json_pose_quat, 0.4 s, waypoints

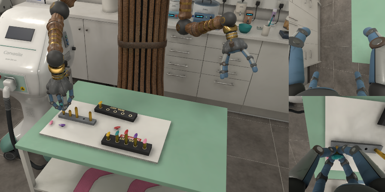R 608 -494 871, 0 0 -100, 88 48 0, 9, tips 0 -14 179, 15 0 178, 0 14 179, -14 0 179. L 625 439 1079, 54 19 -82, 31 -95 -2, 195, tips 0 110 179, 110 0 179, 0 -110 179, -110 0 179. Base. Camera 1797 -212 1721, -83 11 -55, 10 99 4
{"right": {"position": [0.608, -0.494, 0.871], "rotation": [0.000, 0.512, 0.859, 0.000], "gripper": 0.009, "thumb": [0.000, -0.014, 0.179], "index": [0.015, 0.000, 0.178], "middle": [0.000, 0.014, 0.179], "ring": [-0.014, 0.000, 0.179]}, "left": {"position": [0.625, 0.439, 1.079], "rotation": [0.057, -0.942, -0.147, -0.296], "gripper": 0.195, "thumb": [0.000, 0.110, 0.179], "index": [0.110, 0.000, 0.179], "middle": [0.000, -0.110, 0.179], "ring": [-0.110, 0.000, 0.179]}, "base": [0.000, 0.000, 0.000]}

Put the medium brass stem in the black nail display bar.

{"right": {"position": [0.605, -0.465, 0.918], "rotation": [0.001, 0.441, 0.898, 0.001], "gripper": 0.000, "thumb": [0.000, -0.002, 0.172], "index": [-0.003, 0.000, 0.168], "middle": [0.000, -0.004, 0.168], "ring": [0.005, 0.000, 0.168]}}
